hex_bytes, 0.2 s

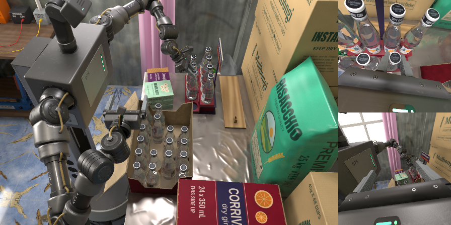R -131 727 649, 9 7 99, 99 -11 -8, 110. L 154 1066 1148, 68 72 -16, -24 0 -97, 29. Base. Camera 1279, 1 78 63, 100 -1 0

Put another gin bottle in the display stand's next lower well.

8008008008008008000007D4801831800800800FFF800800800
